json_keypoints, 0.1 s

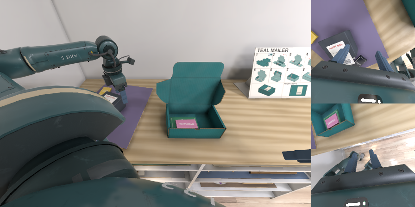R 453 -85 167, 7 45 -89, 69 -67 -28, 36. L 267 483 150, 6 3 -100, -18 -98 -4, 77. Base. Head 47 41. Camera 86 62 478, 51 55 -66, 73 -68 0
{"right": {"points": [444.5, -138.8, 274.3, 434.0, -66.7, 175.1, 472.4, -103.9, 159.6]}, "left": {"points": [259.5, 479.9, 269.8, 258.5, 435.4, 148.2, 275.7, 531.0, 152.0]}, "base": [0.0, 0.0, 0.000], "head": [0.820, 0.718]}

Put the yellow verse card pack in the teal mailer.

{"right": {"points": [444.7, -138.5, 274.4, 434.2, -66.5, 175.1, 472.6, -103.7, 159.6]}, "left": {"points": [255.4, 531.8, 271.6, 265.0, 489.0, 149.8, 263.7, 586.2, 154.4]}, "base": [0.1, -0.1, 0.000]}
